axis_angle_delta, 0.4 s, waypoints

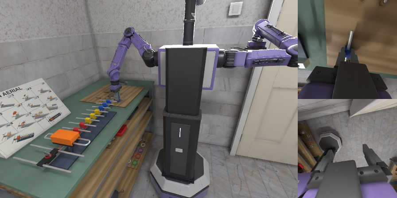R 322 -442 1066, 0 0 -100, 0 -100 0, 94. L 5 516 816, 0 0 -100, 100 -5 0, 17. Base. Camera -890 -49 1315, 84 29 -45, 29 -95 -5

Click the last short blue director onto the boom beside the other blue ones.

right position: 0.0 0.0 0.0
left position: -2.4 -0.3 4.8; rotation: 0.09 0.09 0.99 0.6; gripper: 0.0
base: 0.0 0.0 0.0
